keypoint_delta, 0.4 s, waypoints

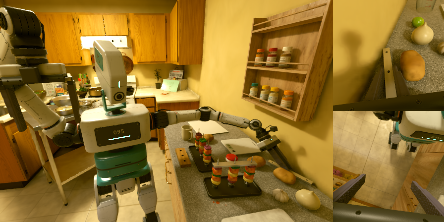R -346 174 410, 0 100 0, 94 0 35, 128. L 609 549 630, 39 65 -66, -86 0 -51, 24. Base. Camera 1487, -1 33 94, 100 2 0

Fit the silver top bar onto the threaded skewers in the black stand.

R499500500 L461450521502500501494500495 B500500500
